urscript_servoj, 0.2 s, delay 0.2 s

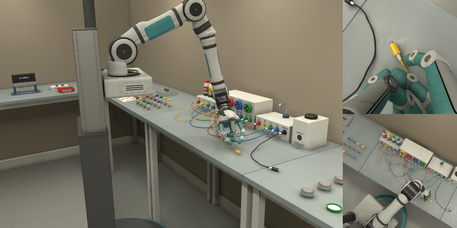R joints 3 56 110 103 -42 159, 510 -181 40, 0 -65 -76, -1 76 -65, 18, tips 0 31 93, 21 -7 147, -2 -7 133, 8 -11 110, -21 -7 147. Torso joints 767. Base. Camera -125 -1477 578, 25 93 -27, 96 -27 -3
servoj([0.0442, 0.9849, 1.9196, 1.7997, -0.7247, 2.7767])
rq_move(225)
set_thumb([0.000, 0.031, 0.093])
set_index([0.021, -0.007, 0.147])
set_middle([-0.002, -0.007, 0.133])
set_ring([0.008, -0.011, 0.110])
set_little([-0.021, -0.007, 0.147])
set_torso([0.767])
set_base([0.000, 0.000, 0.0000])

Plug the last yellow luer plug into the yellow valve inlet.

servoj([0.1057, 1.0172, 1.8887, 1.7493, -0.7135, 2.7740])
rq_move(223)
set_thumb([0.000, 0.028, 0.100])
set_index([0.022, -0.007, 0.147])
set_middle([-0.002, -0.007, 0.132])
set_ring([0.010, -0.015, 0.105])
set_little([-0.022, -0.007, 0.147])
